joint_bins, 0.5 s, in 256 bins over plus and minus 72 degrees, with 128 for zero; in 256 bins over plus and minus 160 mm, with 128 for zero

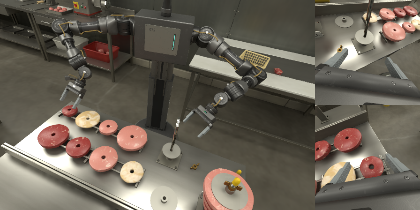R joints 79 72 -118 121 -17 -62 -55, 508 -480 106, 70 -30 -65, -38 -93 2, 103. L joints 45 62 -56 113 -40 -11 -107, 550 268 148, 53 -56 -64, -73 -68 0, 110. Torso joints 856. Base. Camera 1206 141 841, -75 -8 -66, -19 98 9

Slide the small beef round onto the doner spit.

125 129 127 127 137 128 123 239 128 128 128 128 128 128 128 255 128 128 128 128
